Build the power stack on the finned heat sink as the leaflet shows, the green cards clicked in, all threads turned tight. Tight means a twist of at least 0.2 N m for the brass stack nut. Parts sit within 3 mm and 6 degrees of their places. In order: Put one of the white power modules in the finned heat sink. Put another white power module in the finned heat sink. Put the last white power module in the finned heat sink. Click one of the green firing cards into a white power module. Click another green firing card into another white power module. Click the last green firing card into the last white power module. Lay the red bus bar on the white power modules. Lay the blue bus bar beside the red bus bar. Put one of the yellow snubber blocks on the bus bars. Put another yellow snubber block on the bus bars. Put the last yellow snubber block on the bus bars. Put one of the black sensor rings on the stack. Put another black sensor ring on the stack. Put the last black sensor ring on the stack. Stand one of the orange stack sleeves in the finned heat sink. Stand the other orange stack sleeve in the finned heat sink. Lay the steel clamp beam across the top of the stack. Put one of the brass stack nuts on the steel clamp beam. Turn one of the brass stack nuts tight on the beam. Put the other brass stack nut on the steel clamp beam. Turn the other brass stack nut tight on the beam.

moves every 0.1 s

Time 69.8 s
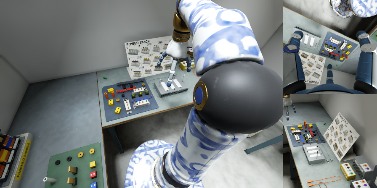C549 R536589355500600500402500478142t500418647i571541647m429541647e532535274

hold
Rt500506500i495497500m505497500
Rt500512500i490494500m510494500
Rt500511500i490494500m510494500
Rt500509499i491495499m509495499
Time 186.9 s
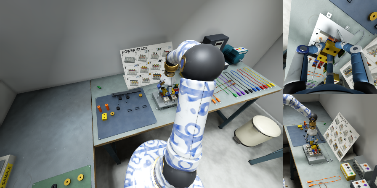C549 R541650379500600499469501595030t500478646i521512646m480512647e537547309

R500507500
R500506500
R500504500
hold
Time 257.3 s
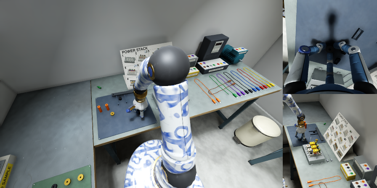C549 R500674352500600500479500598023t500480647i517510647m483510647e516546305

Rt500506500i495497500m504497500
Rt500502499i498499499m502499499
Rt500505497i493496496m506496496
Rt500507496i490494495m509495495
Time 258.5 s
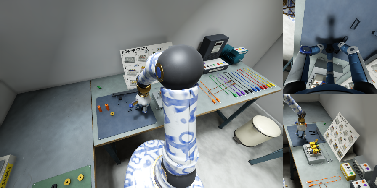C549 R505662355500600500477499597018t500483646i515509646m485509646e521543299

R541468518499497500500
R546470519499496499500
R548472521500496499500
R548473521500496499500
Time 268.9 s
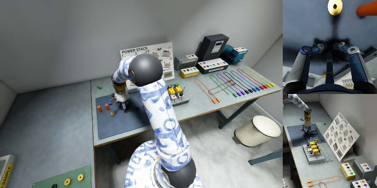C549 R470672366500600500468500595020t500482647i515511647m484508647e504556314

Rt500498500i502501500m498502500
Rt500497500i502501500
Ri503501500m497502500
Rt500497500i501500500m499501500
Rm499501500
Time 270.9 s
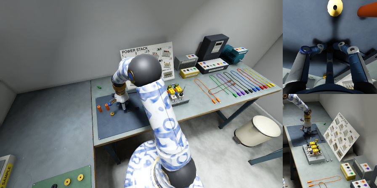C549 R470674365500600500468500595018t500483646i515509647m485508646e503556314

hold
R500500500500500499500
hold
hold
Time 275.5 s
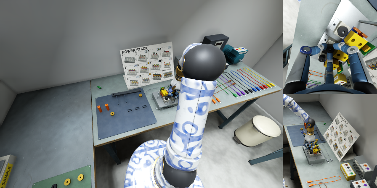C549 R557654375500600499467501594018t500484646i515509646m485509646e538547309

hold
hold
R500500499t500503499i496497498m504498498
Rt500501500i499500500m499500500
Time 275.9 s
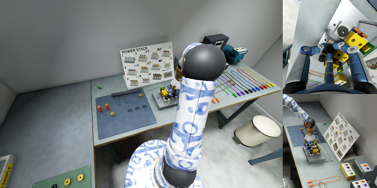C549 R557655375500600499467501594019t500483647i516509647m485509646e538547309

Rt500499500i500501500
Rt500498500i501501500m498501500
hold
hold
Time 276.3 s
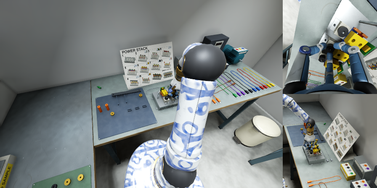C549 R557655375500600499467501594023t500481647i517510647m483510647e538547309

hold
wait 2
R501499499
R501495499
R501489498
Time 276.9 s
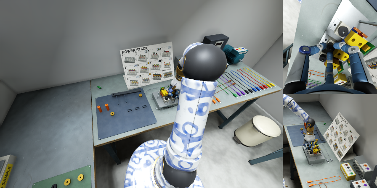C549 R557653374500600500467501594023t500481647i517510647m483510647e538547309

R500478499t500499500
R500465499
R490461499i501500500
R472467497
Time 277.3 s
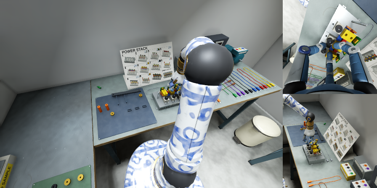C549 R556642374500600500467500594023t500480647i517510647m482510647e537543303

R456480497500499500500
R448494495499498500500
R445503494499498500500
R444507493
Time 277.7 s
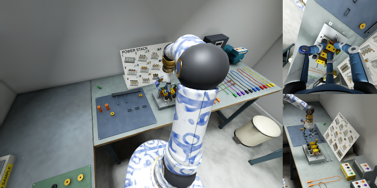C549 R533638372501600499465501594024t500480647i518510647m482510647e531541298

R444508493500499500500
R445508493500498500500
R445508493500498501500
R445508493
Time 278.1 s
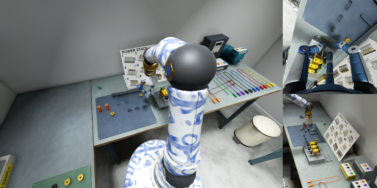C549 R510641369501600500463501593024t500480647i518510647m482510647e525541298

R445508493500498501500
R445508493
R445508493500498501500
R445508493
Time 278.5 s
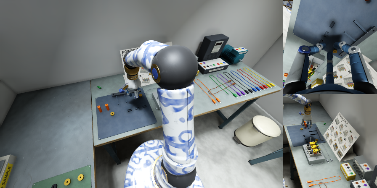C549 R487644366501600499461501592024t500480647i518510647m482510647e518543300

R445508493500498501500
R445508492
R445508492
R445508493500499501500
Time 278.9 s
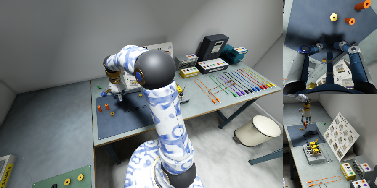C549 R464648362501600499459501591024t500480647i518510647m482510647e509548304

R447511494
R451515494500498501500
R461518495
R476518496
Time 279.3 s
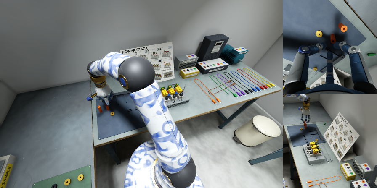C549 R445654360501600499457501590024t500480647i518510647m482510647e498555308

R489514498
R497507500
hold
hold
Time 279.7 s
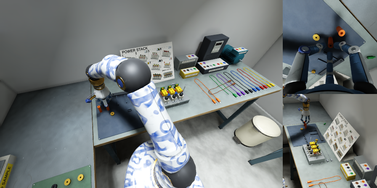C549 R444657360500600499458501591024t500480647i518510647m482510647e495557310

R500499500
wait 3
R500505501t500498500i501501500m499501500
R499510502501500499500
R499513502
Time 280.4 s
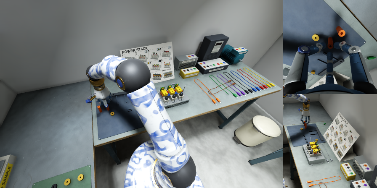C549 R443659360500600500458500591026t500479647i518511647m482510647e495558310

R499513500
R501511500
R500509500500501501500
R500505500
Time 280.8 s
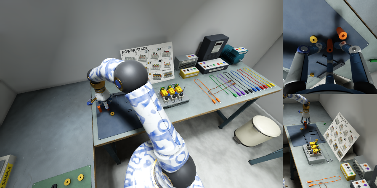C549 R443664360501600500458500591027t500478647i519511647m482511647e493559311

R500502500500500500500
hold
hold
Rt500508500i493496500m507496500
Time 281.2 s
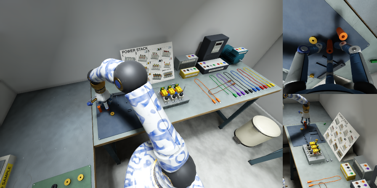C549 R443664360501600500458500591027t500478647i519511647m482511647e493560312

hold
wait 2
Rt500503499i497498499m503498499
Rt500505499i495497498m505497499
Rt500506498i494496497m506496498
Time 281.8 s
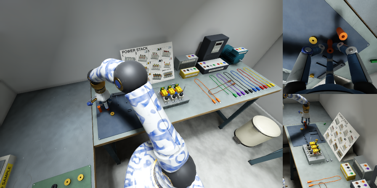C549 R443664360501600500458500591013t500486647i513508647m487507648e493560311

Rt500506497i493495496m507496497
Rt500506497i492494495m508496496
Rt500507496i491494494m509495495
hold
hold
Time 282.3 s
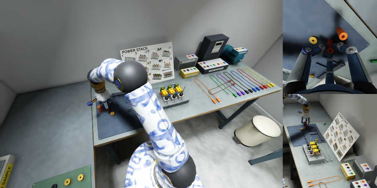C549 R443664360501600500458500591012t500486647i513507647m488507647e493560311

R500492500
R501483500
R504472500500499500500
R510465502500498500500
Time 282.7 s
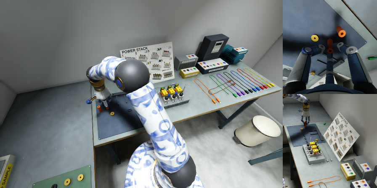C549 R444658361501600500458500591012t500486646i513507646m488507647e495557310

R525464504500497500500
R539468507500496500500
R548474509500494500500
R551478509499493500500
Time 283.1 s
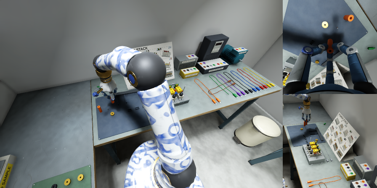C549 R458645363500600501452499588012t500486646i513507646m488507647e506549305

R553481509499492499500
R553482510500492499500
R552482510500492499500
R553481509500492499500
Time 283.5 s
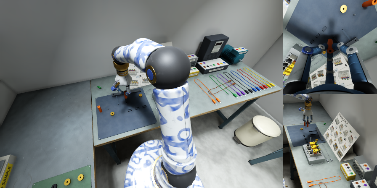C549 R479637367500600500442500582012t500486646i513507646m488507647e517544301

R553481510500492499500
R552482509500491500500
R552482510500492500500
R552482510499492499500
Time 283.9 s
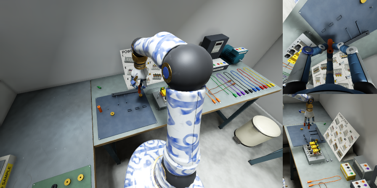C549 R501630371499600500433499574012t500486646i513507646m488507647e525541297

R553482510500493499500
R552485509500493499500
R548493508500495499500
R540503508500496499500
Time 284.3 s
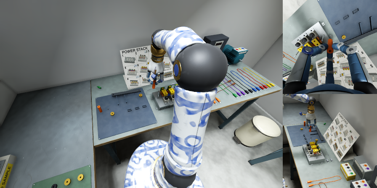C549 R523624375500600500426500567012t500486646i513507646m488507647e530541297

R525512505
R511515502500499500500
R502510500
hold
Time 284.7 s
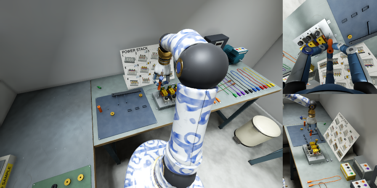C549 R529629377500600500424500566012t500486646i513507646m488507647e532541299

R500500500
hold
hold
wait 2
R501505500502500499500
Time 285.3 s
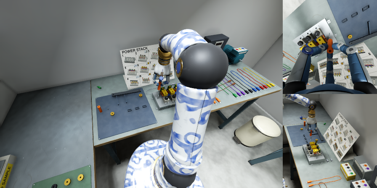C549 R529629377500600500425500566012t500486646i513507646m488507647e532541299

R502510500503500498500
R502508500
hold
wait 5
R500501500
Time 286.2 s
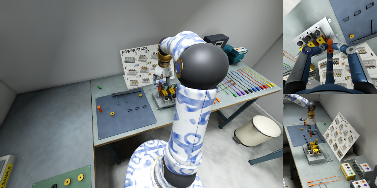C549 R530631377502600502425500566012t500486646i513507646m488507647e531541298

hold
R500503500
R500504500
R500505500
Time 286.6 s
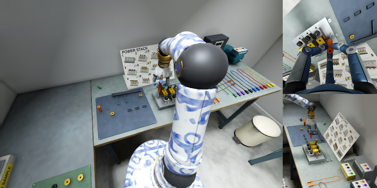C549 R530633377502600502425500566012t500486646i513507646m488507647e531541299

R500504500
hold
R500501500
hold
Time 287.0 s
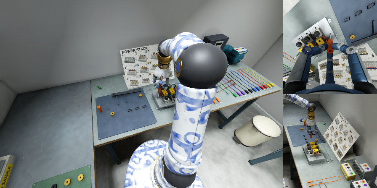C549 R530634377502600502425500566012t500486646i513507646m488507647e531542299

hold
hold
R500507500
R500516500
R500527500
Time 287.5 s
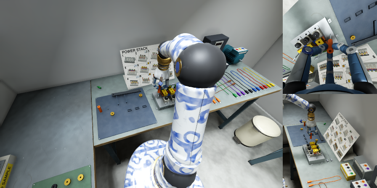C549 R530637377502600502425500566012t500486646i513507646m488507647e531542300

R500534500
R500534500
R500530500
R500522500501500500500t500500501i498499500m501500499
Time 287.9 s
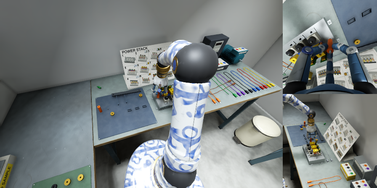C549 R530649377502600502424500566012t500486646i513507646m488507647e531545306

R500514500i497499501
R500507500t500501500i495498500
Rt500503499i493497499m503499498
Rt500504497i493496497m505498497
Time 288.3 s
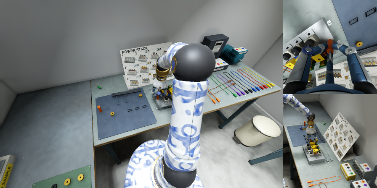C549 R530654377502600503424499565014t500485648i513508648m487508647e531546308

Rt500505496i492496495m506497497
hold
hold
hold
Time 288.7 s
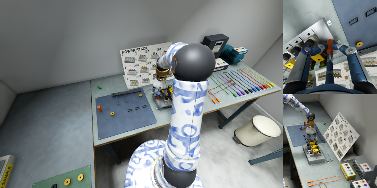C549 R530655377502600503424499565013t500486646i512508647m487507646e531546308

hold
Rt500500501i500499500m501500500
Rt500500501i500499500m501500500
Rt500499500i501500500m499501500
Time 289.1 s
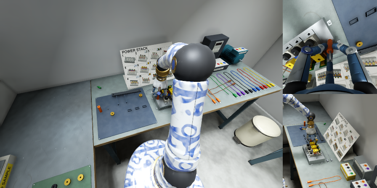C549 R530655377502600503424499566016t500484647i514508648m486508647e531546307

Rt500499499i501501500m498501500
Rt500498499i501501500m498501500
Rt500497500i502502500m497502500
Rt500498500m498501500
Ri503502499
Rt500499500i502501499
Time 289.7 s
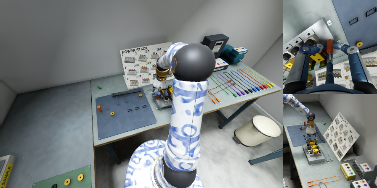C549 R530655377502600503424499565021t500482646i516510647m483509647e531546307

hold
R500496500
R500489500i500499500m500501500
R500477500
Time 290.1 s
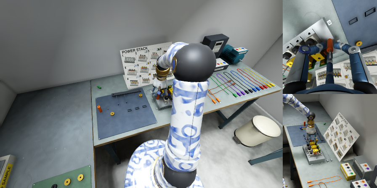C549 R530653377502600503424499566023t500481646i517510647m483509647e531545306

R500465499
R491462497500502500500
R474468494499506500500
R459482492499510500500
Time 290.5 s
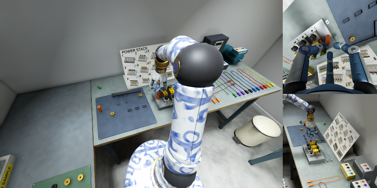C549 R525639376502600503427499568022t500481646i517509647m483510647e530542300

R451496491499513501500
R448506490499515501500
R447509489499516501500
R446510489499516501500
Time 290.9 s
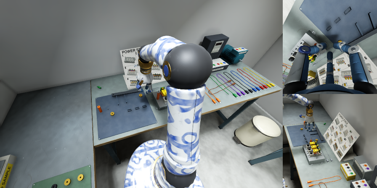C549 R504639372502600502443500582022t500481646i517509647m483510647e524542299

R447511489500518501500
R447511489500519501500
R447510489499519501500
R447510490499519501500
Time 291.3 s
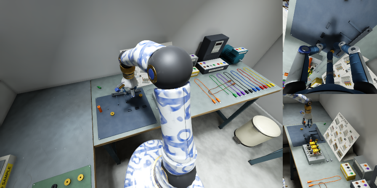C549 R482644367502600501466500594022t500481646i517509647m483510647e515545302

R448511490500519501500
R448511489500519501500e471511503
R447510489500518501500
R447510489500517501500
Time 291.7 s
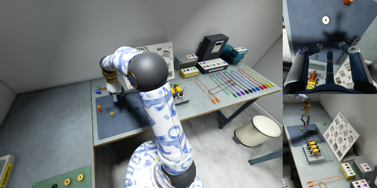C549 R460648362502600500492500600022t500481646i517509647m483510647e503549304

R448511489500516501500
R450511489500514501500
R452512490500512501500
R460513492500509501500
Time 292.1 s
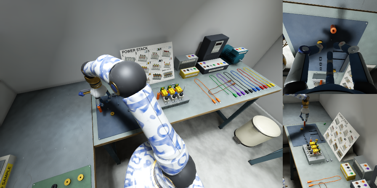C549 R439653358502600500513500599022t500481646i517509647m483510647e491557305

R472513495500506501500
R485510497
R495504499500501501500
hold
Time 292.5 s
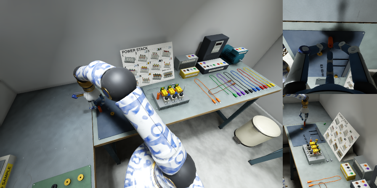C549 R431657356501600500518500598022t500481646i517509647m483510647e486561306

hold
hold
hold
R501505501t500497500i502501500m498501500
R501510502501501501500
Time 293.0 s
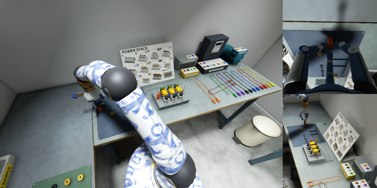C549 R431658356501600499519500598023t500480646i517510647m483510647e486561306

R501514502
R500513501i501501500
R500512501
R500509500
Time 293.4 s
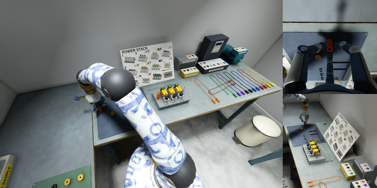C549 R431663357500600500519500598027t500478646i519511647m481511647e485563307

hold
hold
hold
Rt500509500i493496500m507496500
hold
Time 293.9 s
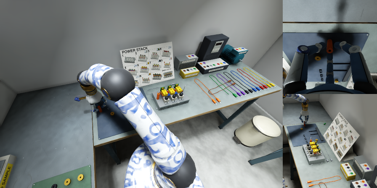C549 R431664357500600500519500598025t500480646i518510647m482511647e484563307

Rt500507500
hold
Rt500502500i496498499m504497499
Rt500503500i495497499m505496498
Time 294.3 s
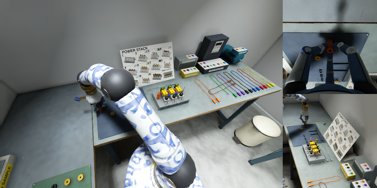C549 R431664357500600500519500598014t500485647i513508647m487508648e484563307

Rt500505499i493496498m507495497
Rt500506498i492495497m508495496
Rt500506497i491495496m509495495
Rt500507495i491495494m510495494
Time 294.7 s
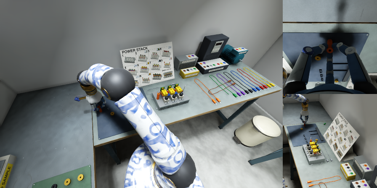C549 R431664357500600500519500598013t500486647i513507648m487507647e484563307

hold
hold
R500492500
R501482500
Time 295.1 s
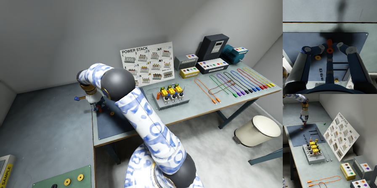C549 R431662357500600500519500598012t500486646i513507647m488507647e485563307

R504470501
R509462502
R524463506
R541470510
